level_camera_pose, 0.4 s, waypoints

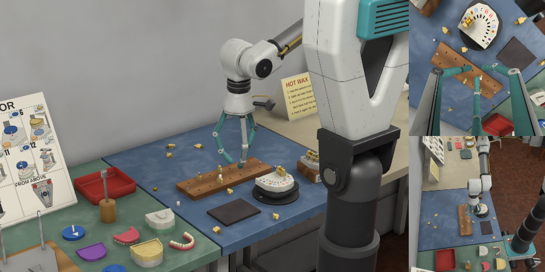R 81 787 1556, 0 100 3, -72 2 -69, 27, tips 0 -20 200, 17 10 200, -17 10 199. Base. Camera 869, 0 42 91, 100 1 0
R520697639500600503428502431027t500500500i500500500m500500500 B500500500

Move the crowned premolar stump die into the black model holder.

R498702644500600500421500439027
